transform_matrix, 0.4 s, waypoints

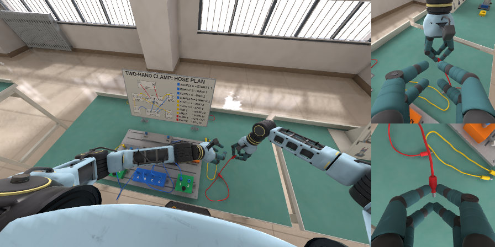R 435 -217 125, -14 17 -98, 77 64 0, 5, tips 18 -10 130, 19 11 130, -19 5 130, -19 -5 130. L 392 -104 215, 41 -72 -56, -87 -49 0, 13, tips 18 15 131, 19 -15 131, -19 -15 131, -19 15 131. Base. Camera 127 12 767, 58 11 -81, 18 -98 0
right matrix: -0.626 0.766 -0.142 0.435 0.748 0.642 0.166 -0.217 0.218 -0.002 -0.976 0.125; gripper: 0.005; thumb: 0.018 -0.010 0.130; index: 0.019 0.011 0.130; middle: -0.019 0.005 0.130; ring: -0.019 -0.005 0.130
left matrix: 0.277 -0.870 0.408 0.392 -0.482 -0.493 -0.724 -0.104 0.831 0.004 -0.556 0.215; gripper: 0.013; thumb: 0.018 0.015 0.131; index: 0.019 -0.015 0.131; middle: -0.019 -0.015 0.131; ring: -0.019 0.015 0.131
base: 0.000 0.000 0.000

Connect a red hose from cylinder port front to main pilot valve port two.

right matrix: -0.557 0.818 -0.145 0.446 0.790 0.576 0.211 -0.227 0.256 0.003 -0.967 0.128; gripper: 0.000; thumb: 0.018 -0.003 0.128; index: 0.018 -0.002 0.125; middle: -0.019 -0.005 0.125; ring: -0.019 0.005 0.125
left matrix: 0.286 -0.821 0.495 0.396 -0.413 -0.572 -0.709 -0.157 0.864 -0.002 -0.503 0.185
